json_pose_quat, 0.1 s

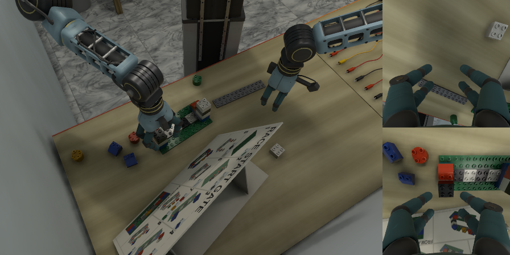R 354 -182 88, 10 10 -99, -55 83 3, 50, tips 19 -33 131, 19 33 131, -19 32 130, -19 -32 131. L 239 159 81, -1 0 -100, 79 -62 0, 50, tips 18 33 131, 19 -34 131, -19 -33 131, -19 33 131. Base. Camera 715 -125 792, -48 3 -88, 6 100 0
{"right": {"position": [0.354, -0.182, 0.088], "rotation": [0.061, -0.288, 0.955, 0.033], "gripper": 0.050, "thumb": [0.019, -0.033, 0.131], "index": [0.019, 0.033, 0.131], "middle": [-0.019, 0.032, 0.130], "ring": [-0.019, -0.032, 0.131]}, "left": {"position": [0.239, 0.159, 0.081], "rotation": [0.002, -0.899, -0.438, 0.002], "gripper": 0.050, "thumb": [0.018, 0.033, 0.131], "index": [0.019, -0.034, 0.131], "middle": [-0.019, -0.033, 0.131], "ring": [-0.019, 0.033, 0.131]}, "base": [0.000, 0.000, 0.000]}

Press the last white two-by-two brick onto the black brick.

{"right": {"position": [0.354, -0.182, 0.107], "rotation": [0.059, -0.288, 0.955, 0.033], "ring": [-0.019, -0.033, 0.131]}, "left": {"rotation": [0.001, -0.899, -0.438, 0.002], "middle": [-0.019, -0.032, 0.131]}}
